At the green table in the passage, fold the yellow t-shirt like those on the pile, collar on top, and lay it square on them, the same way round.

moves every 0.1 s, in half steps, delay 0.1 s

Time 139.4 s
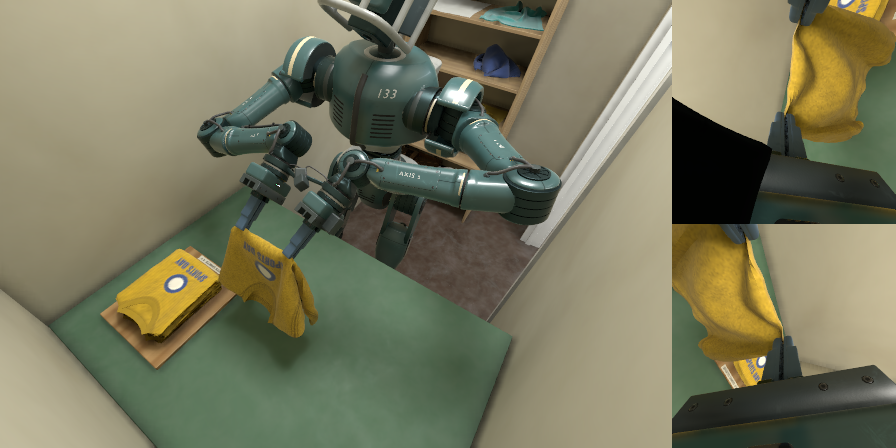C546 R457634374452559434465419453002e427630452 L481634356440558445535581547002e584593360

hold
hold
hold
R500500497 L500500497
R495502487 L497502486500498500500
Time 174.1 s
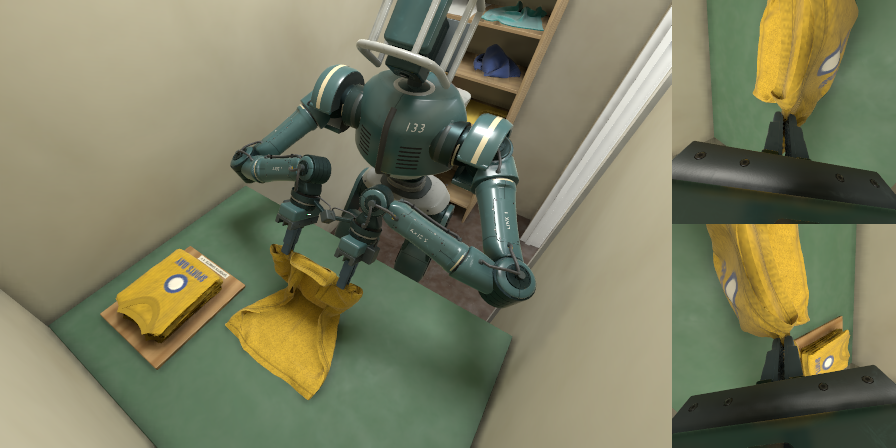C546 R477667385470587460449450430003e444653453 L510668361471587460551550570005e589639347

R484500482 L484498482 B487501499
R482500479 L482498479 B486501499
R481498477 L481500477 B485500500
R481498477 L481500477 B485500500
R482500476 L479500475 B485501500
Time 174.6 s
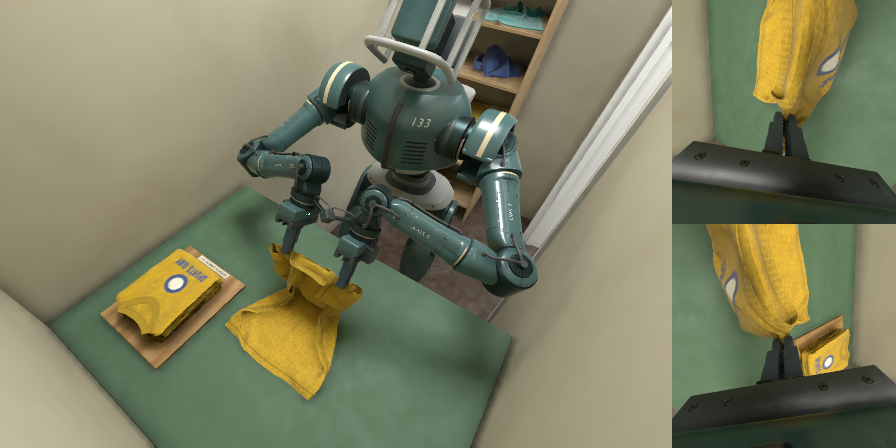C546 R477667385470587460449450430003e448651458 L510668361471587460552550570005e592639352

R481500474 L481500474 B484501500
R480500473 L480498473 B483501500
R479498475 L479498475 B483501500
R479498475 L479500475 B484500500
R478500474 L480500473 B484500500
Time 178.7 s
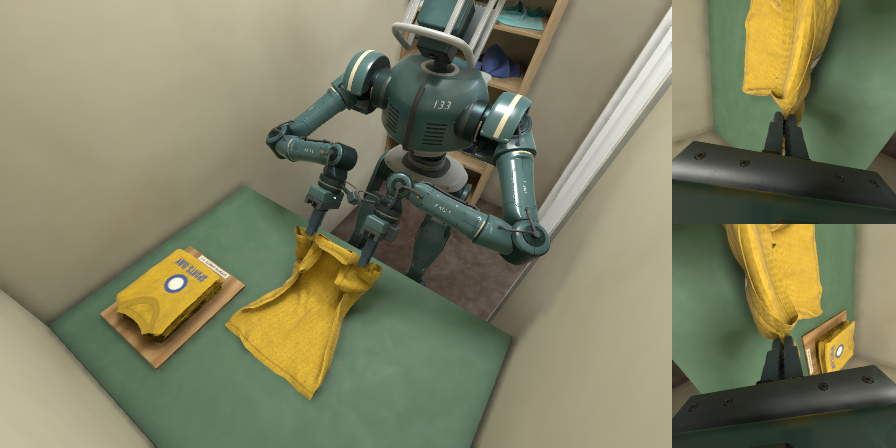C546 R491673405465580452452440435003e465654484 L524674380464580452548560564005e610642375

R527540537494500505500 L527538537495500504500
R526542535494500505500 L526540535494500505500
R524546532494500505500 L524544532494500505500
R521546529494500505500 L520546527494500505500
R519546526495500504500 L518546524495500504500
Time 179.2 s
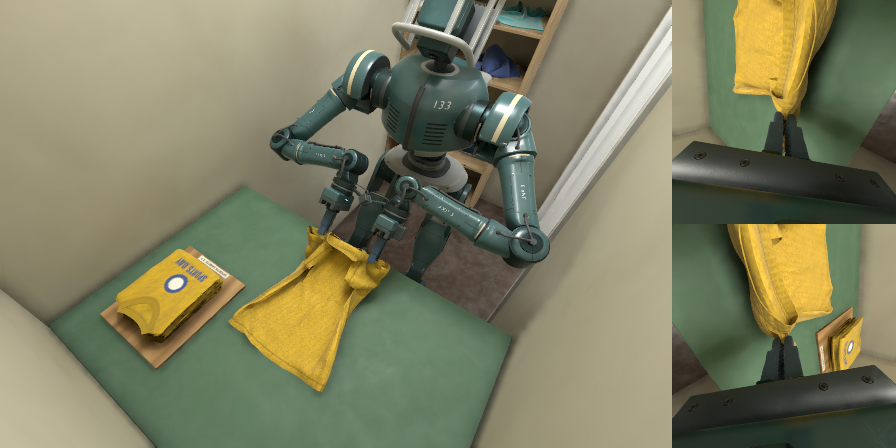C546 R499684415461576447455435439003e466661492 L531685390461576447545565561005e615650378

R517548523495500504500 L517544523495500504500
R513546518496500505500 L513544518495500504500e510518510
R511544514495500504500 L510542513495500504500e507516510
R508542511495500504500 L507540510495500504500e507518510
R506538508495500504500 L506538508495500504500
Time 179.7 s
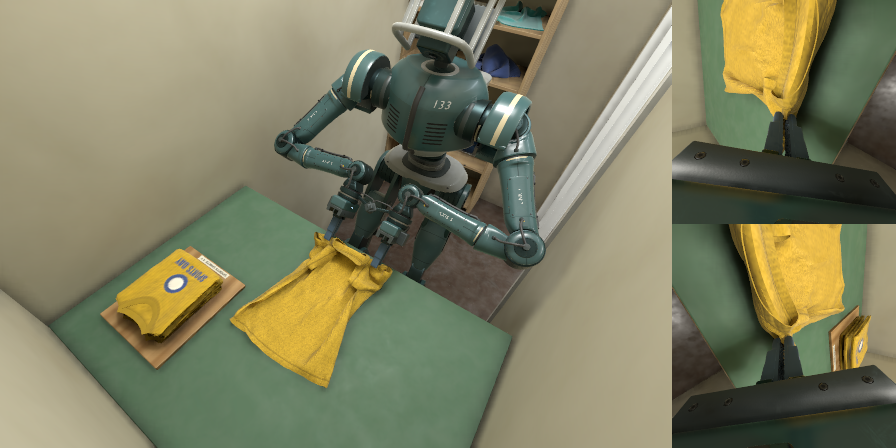C546 R503697420459572444457430442003e468667499 L535697395459572444543570558005e618656381

R502532506497500502500 L505534506
R504528505497500502500 L504528505498500501500
R502518503
L501504502498500501500
hold
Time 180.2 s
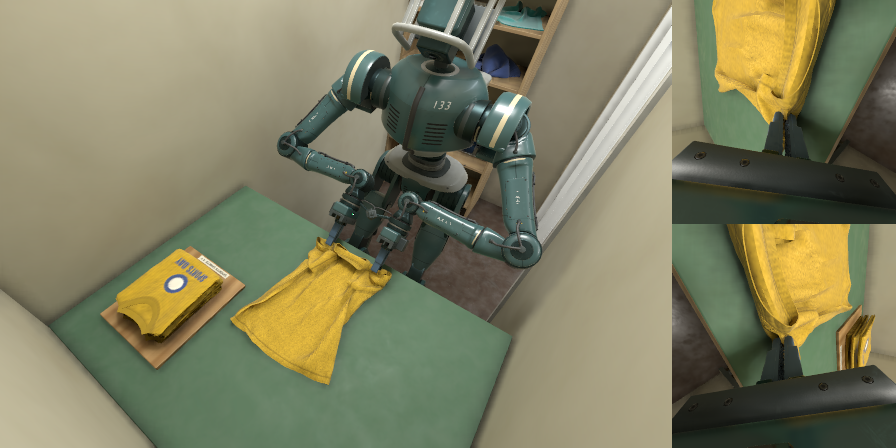C546 R504704421457569442459428444003e470670502 L536704396457570442541572556005e619660383

L500500500
hold
hold
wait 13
R500504503503498498516 L502504503503498498514
R502508506506498495500 L505508504506498495500
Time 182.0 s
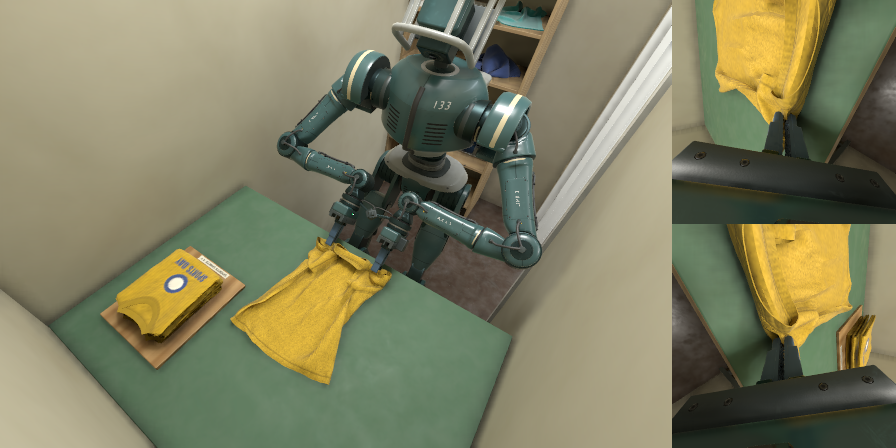C546 R504704422458570442459428444006e470670502 L536704396457570442541572556005e619660383

R504510505511500492500 L505510506511500492500
R505510506514500489500 L505510506514500489500
R506508508516500488500 L506508508516500488500
R508508511518500487500 L508508511518500487500
R511506512518500487500 L510506513518500487500
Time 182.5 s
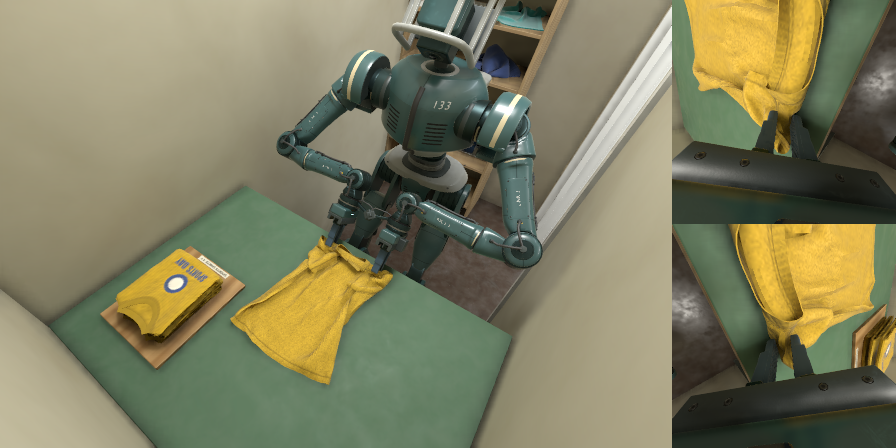C546 R505706424465580451453440436019e469670502 L538706399465580451547560565019e619660383

R512506516518500487500 L512506516518500487500
R513506518519500486500e498494491 L513504518518500487500
R513504518519500486500 L513504518519502486500
R513504518516500488500 L512504516518502487500
R513504518514500489500 L513504518514500489500
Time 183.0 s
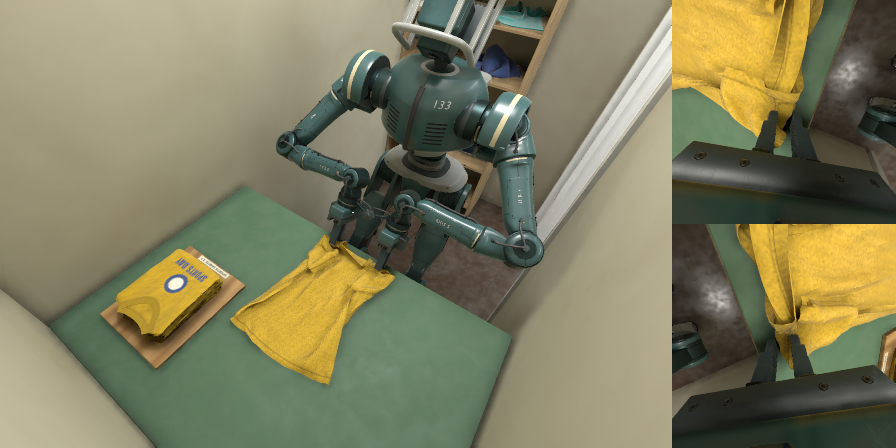C546 R508708428476591466447458426019e469669500 L541708403475591467554542573019e618658383

R513502518511500492500 L514502519511500492500
R513500518508500494500 L514500519508500494500
R513498518505502496500 L513498518
R512494516 L512494516
R511486514497500502500 L511486514498500501500
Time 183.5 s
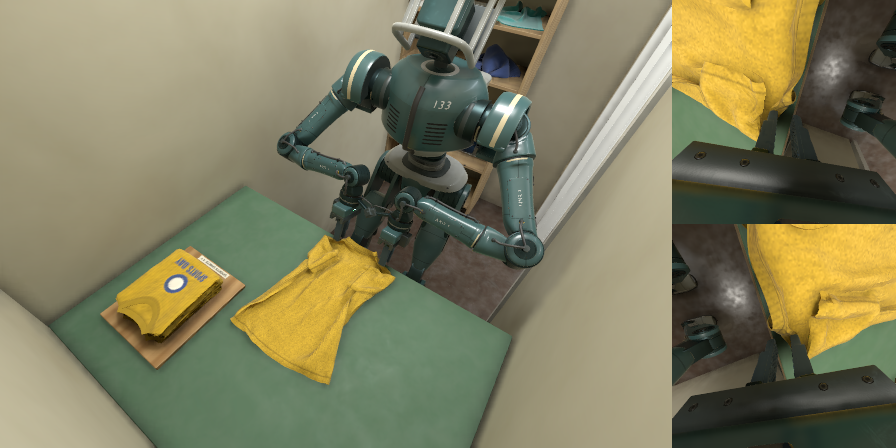C546 R512708433481595474444468424019e470669500 L544708408481594473556533576019e619659383

R508474511494500505500 L508474511494500505500e498492494
R506460508490500507500 L506460508489500508500
R505448504486500511500 L505448504487500510500
R502444503484500512500 L501444502484500512500
R501448502484500512500 L500448500484500512500
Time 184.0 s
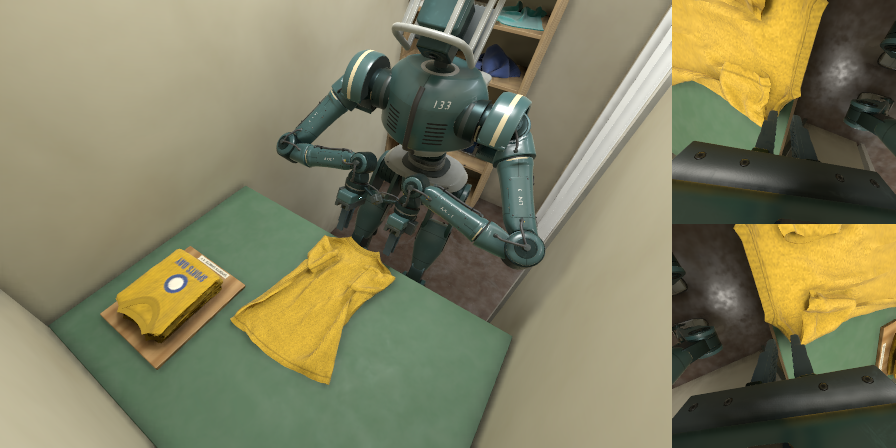C546 R514697435475590465446457427019e470669499 L546697410474590466553543573019e618657382

R500468500489500508500 L500468500490500507500
R499488498
hold
hold
L500500500 B501500500
B509500500
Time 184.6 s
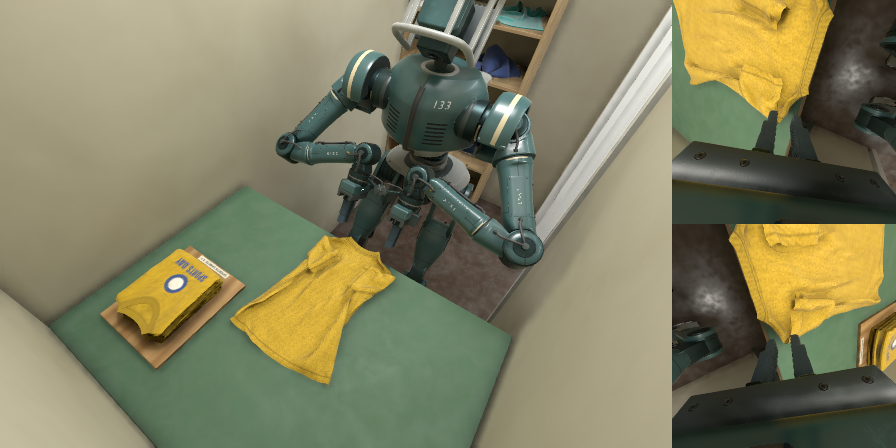C546 R513692435471587459449450430019e469668496 L546692410470587460551550570019e616656381

B523500500
B538500500
L498502497500500500500 B549500500
B553500500
B551500500
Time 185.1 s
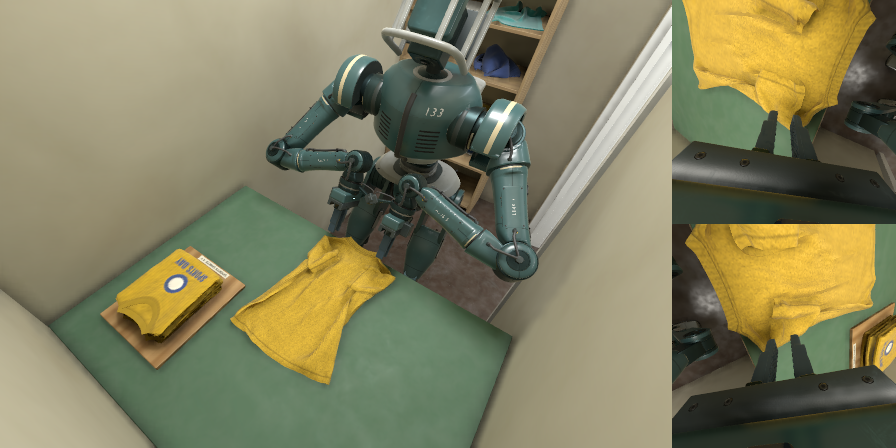C546 R505692424471587459449450430019e461668485 L537692398470587460551550570019e607656369

B542500500
B528500500
B512500500
hold
hold
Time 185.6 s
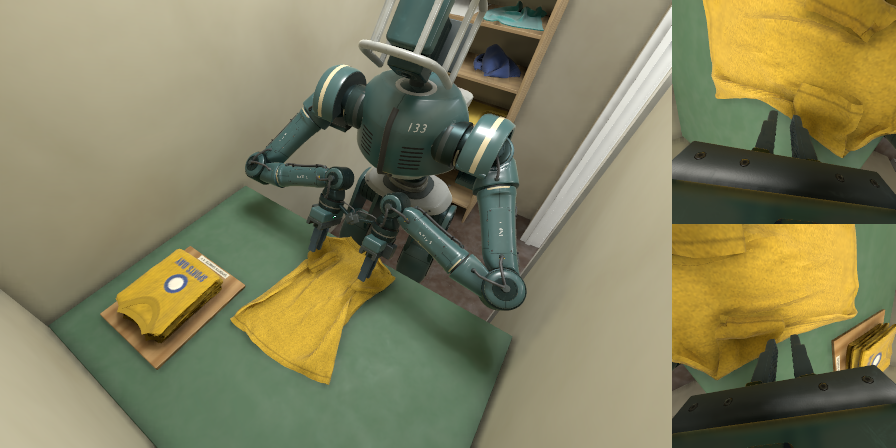C546 R493692407471587460448450430019e449668469 L526692382470587460551550570019e596656353

hold
hold
hold
R491500492499508496512 L500500500500500500510
R481502481498516494500
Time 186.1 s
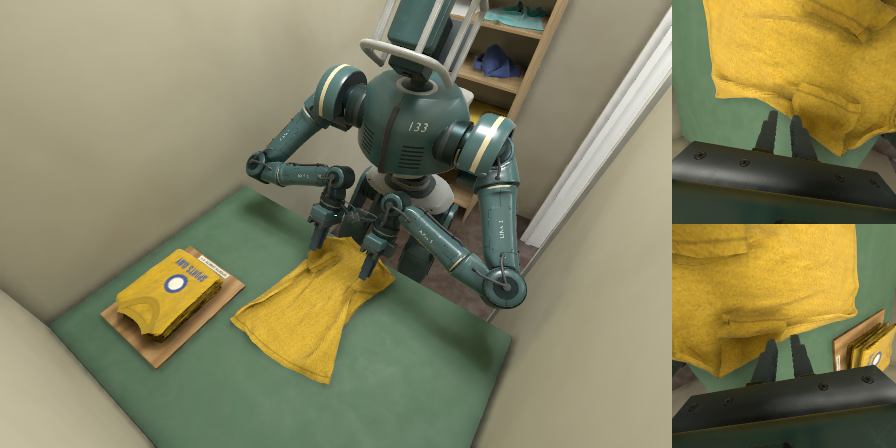C546 R494692408471587460449450430019e450668469 L526692383470587460551550570019e596656354

R476504478498520491500
R475502476498522491500 L500500500500498500500
R473502473498524491500 L496500505503492500500
R471502471497524490500 L493500510506484501500
R469502471496526488500 L492500513508480501500
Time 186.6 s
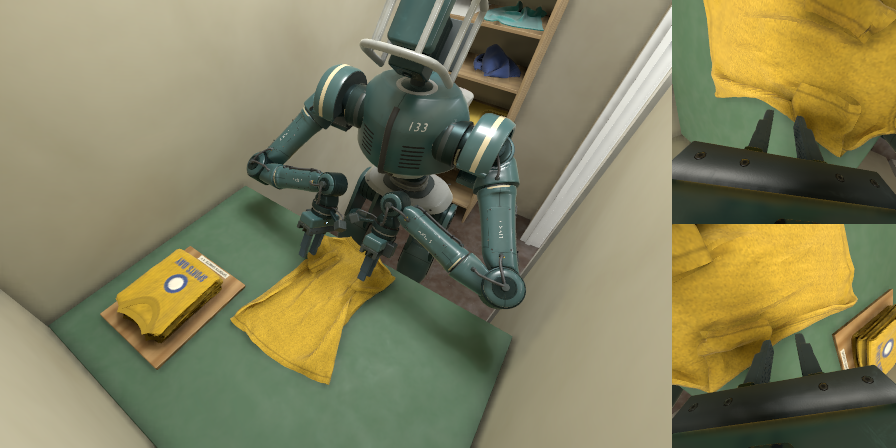C546 R487692402470588464433454442031e450668469 L526692383471587460549549572029e595656354

R467502469496528488500 L492502513508478501500e470506507
R467504465496530488500 L491502514508476501500e464494502
R465504463496530488500 L489502516510474500500e461490501
R464504465496532488500 L489502518511472502500e461492501
R464502465496532488500 L490500520511470502500e462492503
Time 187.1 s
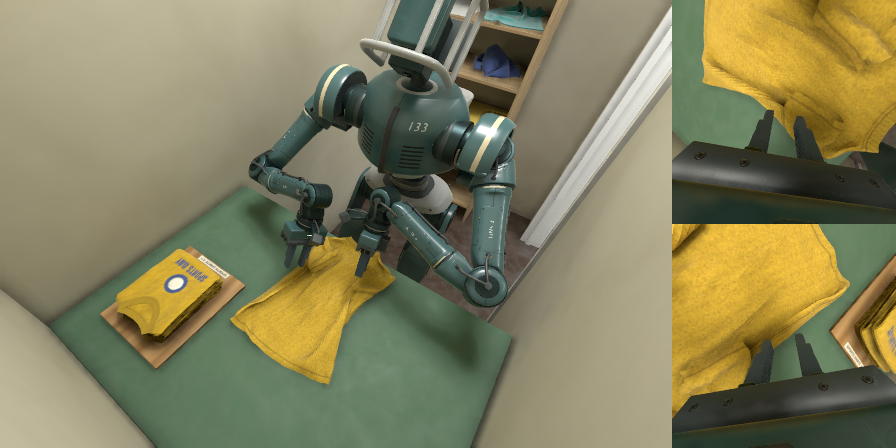C546 R478693393472591470415461464031e452669467 L523692387479590462532543584029e586657356

R463502463498532487500 L488500521513470500500e464492505
R461502461498534487500 L487502520513468500500e465492506
R463504463495534486500 L488502521511466502500e466494505
R463504463495532486500 L487500522511466502500e466492505
R464504462496532488500 L485500523514466502500e468484504
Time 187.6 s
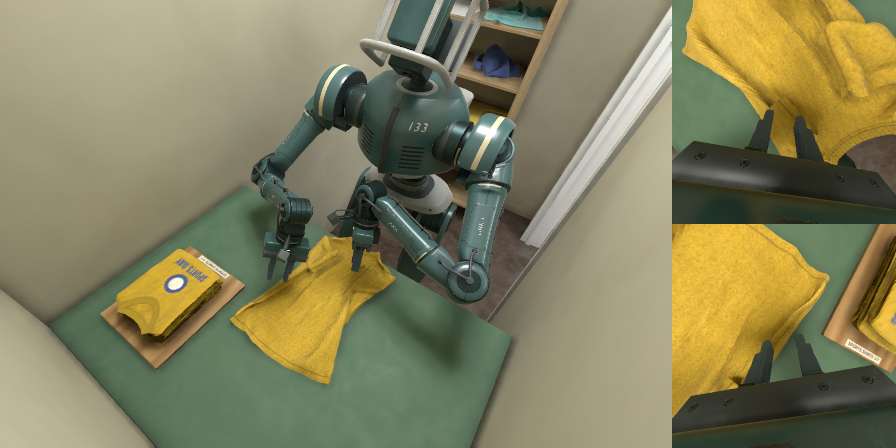C546 R468694383475594476404472495031e455669461 L520692393488594467504534594029e576655357

R464504462496532488500 L485502523514466502500e470478500
R465502463496532488500 L487502522514466502500e472474499
R467502465498532487500 L485500523514466502500e472472499
R467502465496530488500 L485500523513466500500e476478501
R468502467496528488500 L485502523513466500500e478484504
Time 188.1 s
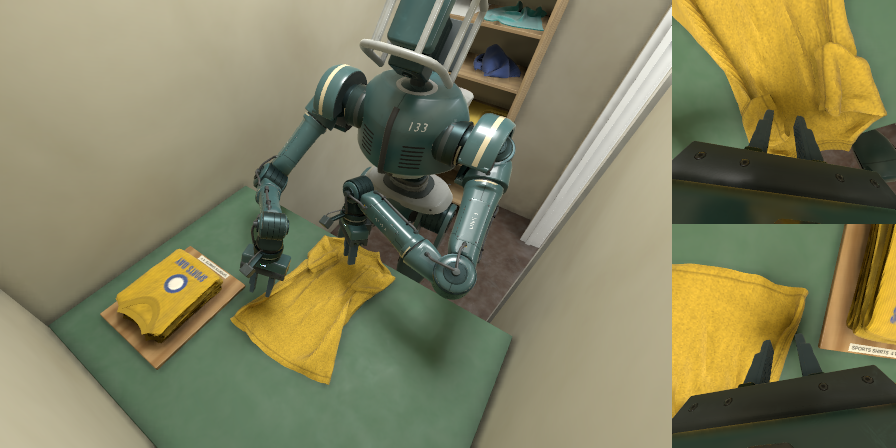C546 R458696372480596481404485525031e458667453 L516693399496597476472521594029e568649357

R470504470497526490500 L485502523512466503500e481484501
R471502471496526491500 L485500523512468503500e483484500
R474502472496524491500 L487500522511470502500e486484501
R475502473498522491500 L487500520511470502500e486480501
R478502474498520491500 L487500520511472502500e488486501
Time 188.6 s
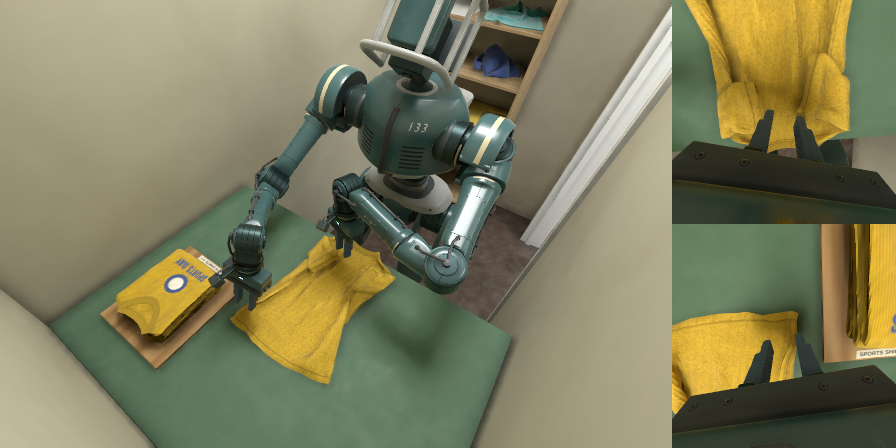C546 R450696364485597483413495549031e460663446 L512693406500599487444511582029e562645358

R482502479498518494500 L487500520511474502500e491496504
R489500488498510497500 L489500518510476500500
L489500516508476501500
L489500516508478501500
L491500514508482501500
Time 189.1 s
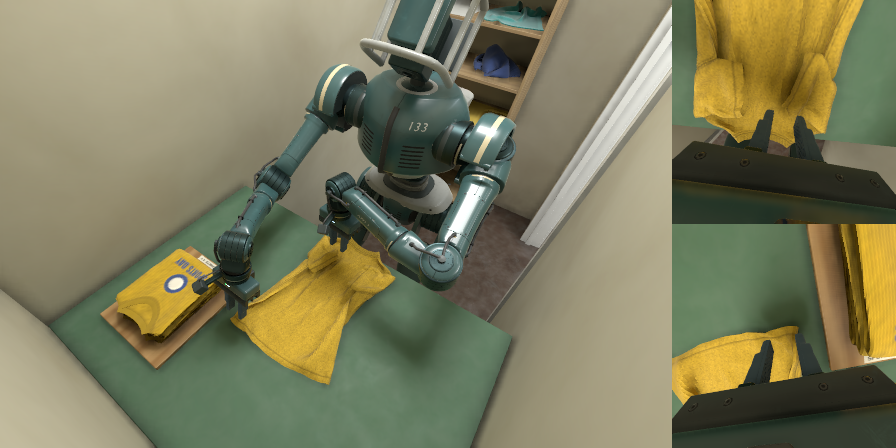C546 R446697360488598483419500559031e461660441 L508693411501600496425503566029e560644359

hold
hold
L500500500500498500500
hold
hold
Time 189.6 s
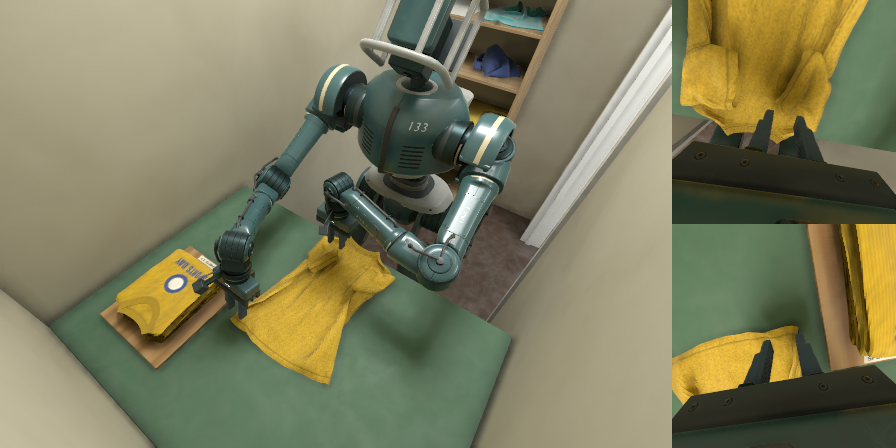C546 R446697360488598483419500559031e461660441 L507693413500600500419500559029e560646360

R500508500 L497512500
R501518502502500499500 L496524501
R502526503 L496532501
R502530503502502499500 L494536499
R501532504503502498500 L494540499500502500500
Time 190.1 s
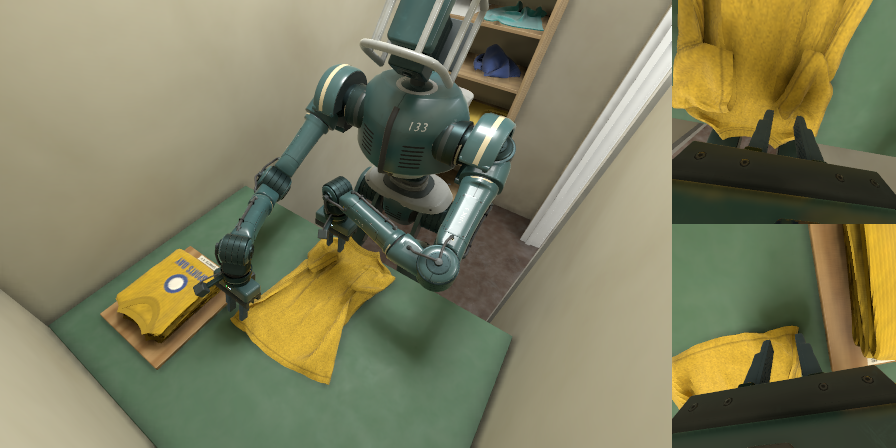C546 R447700360488598484419500559031e462661442 L507697413500600500419500559029e560648361

R502532503 L496540501
R502528503502500499500 L496534501
R502522503 L496526501500500503500
R500510500 L497514500
hold
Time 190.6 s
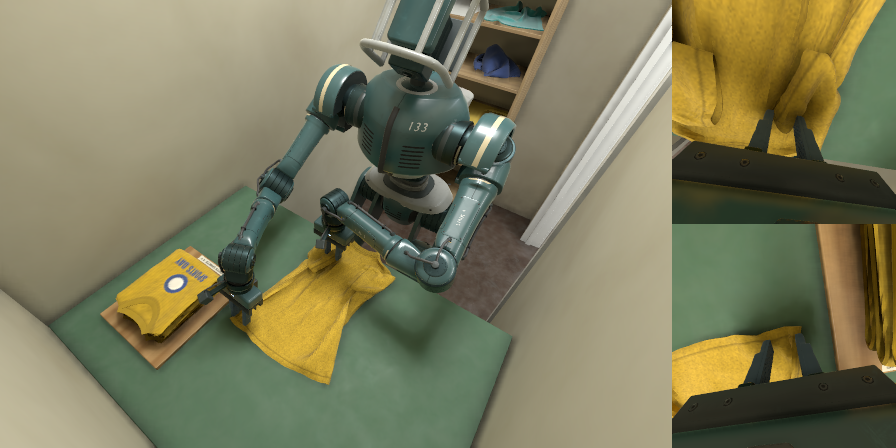C546 R447708361490598486420500560031e464663442 L505707413500600500420500560029e561652362

hold
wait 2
L500502500
R500502500
R500504500 L500504500
R500506500 L500504500
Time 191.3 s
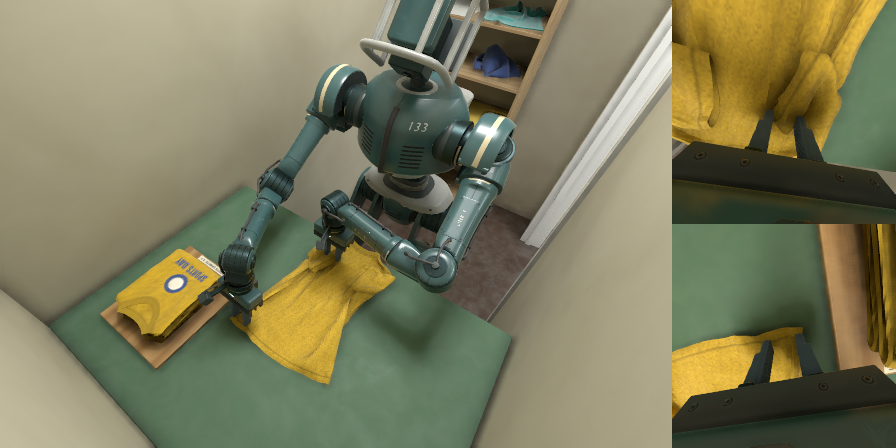C546 R447709361490598486420500560031e464663442 L505708413499600500420500560029e561653362

R500506500 L500504500
R500506500 L500504500
hold
R499504498 L500502500
R499504498 L500504500
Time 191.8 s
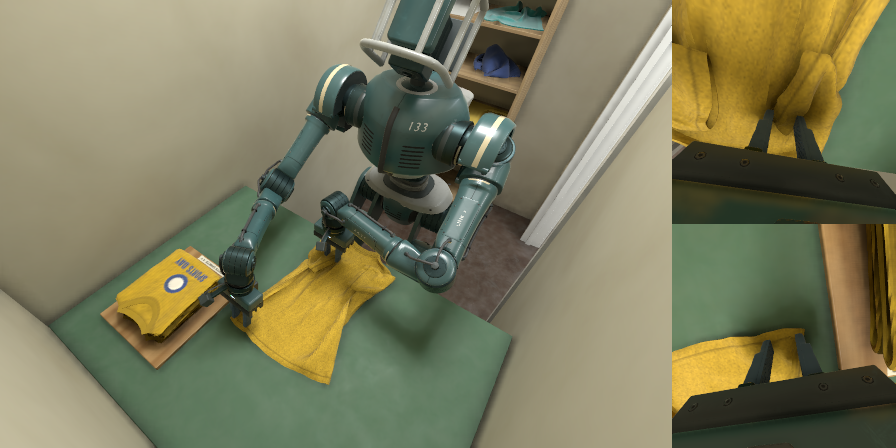C546 R447710361490598486420500560031e464663442 L505709413499600500420500560029e561653363

R499504498
L500504500
R500504500
hold
hold
